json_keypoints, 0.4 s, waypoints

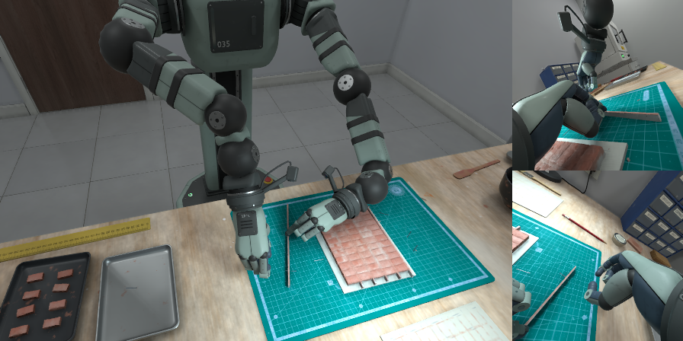R 673 -80 42, 9 26 -96, 94 -34 0, 6, tips 15 26 91, 15 53 92, 5 37 62, -8 34 55. L 601 -5 16, -6 -74 -67, -51 60 -62, 0, tips 18 -38 67, 14 -42 105, 5 -37 63, -9 -34 56. Camera 965 -196 544, -71 22 -66, 28 96 2
{"right": {"points": [662.4, -110.5, 157.5, 661.3, -75.3, 42.1, 685.4, -84.0, 42.0], "thumb": [14.6, 26.3, 90.8], "index": [14.9, 52.6, 91.6], "middle": [5.5, 36.6, 62.1], "ring": [-8.2, 33.6, 55.4]}, "left": {"points": [608.1, 83.6, 96.0, 596.1, 0.7, 9.5, 606.4, -11.3, 21.9], "thumb": [18.1, -37.5, 67.4], "index": [14.1, -42.4, 105.2], "middle": [5.2, -36.9, 62.7], "ring": [-8.8, -33.5, 55.9]}}

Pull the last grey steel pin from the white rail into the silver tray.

{"right": {"points": [667.6, -65.0, 141.9, 669.5, -22.5, 29.0, 694.0, -31.3, 29.0], "thumb": [14.6, 26.4, 90.9], "index": [14.9, 52.6, 91.5], "middle": [5.5, 36.6, 61.5], "ring": [-8.2, 33.8, 55.8]}, "left": {"points": [607.5, 83.1, 92.6, 595.0, 0.6, 5.8, 605.3, -11.4, 18.0], "thumb": [18.1, -37.6, 67.5], "index": [13.5, -43.7, 104.4], "middle": [5.2, -36.9, 62.6], "ring": [-8.8, -33.5, 55.8]}}
